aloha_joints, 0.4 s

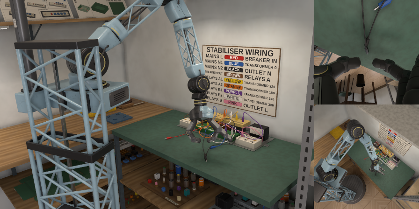R joints 24 52 -21 124 -1 11 37, 367 -391 922, -24 -17 -96, 29 -95 10, 25, tips 0 -25 157, 30 123 159, 0 23 160, -30 122 159. Torso joints 707. Camera -857 -792 1505, 85 45 -29, 45 -89 -5
[0.422, 0.909, -0.364, 2.157, -0.016, 0.194, 0.643, 0.17, 0.000, -0.025, 0.157, 0.030, 0.123, 0.159, 0.000, 0.023, 0.160, -0.030, 0.122, 0.159, 0.707]

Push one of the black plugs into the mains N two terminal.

[0.432, 0.978, -0.384, 2.147, -0.031, 0.142, 0.633, 0.17, 0.000, -0.026, 0.157, 0.030, 0.125, 0.156, 0.000, 0.023, 0.160, -0.030, 0.125, 0.156, 0.707]
